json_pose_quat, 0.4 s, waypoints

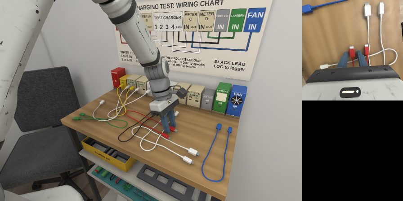R 333 -410 14, -20 -16 -97, -62 79 0, 30. Base. Camera -108 -260 398, 85 -16 -50, -21 -98 -5
{"arm": {"position": [0.333, -0.410, 0.014], "rotation": [0.120, 0.324, -0.937, 0.042], "gripper": 0.030}, "base": [0.000, 0.000, 0.000]}

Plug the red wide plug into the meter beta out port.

{"arm": {"position": [0.333, -0.410, 0.012], "rotation": [0.119, 0.329, -0.936, 0.043], "gripper": 0.000}}
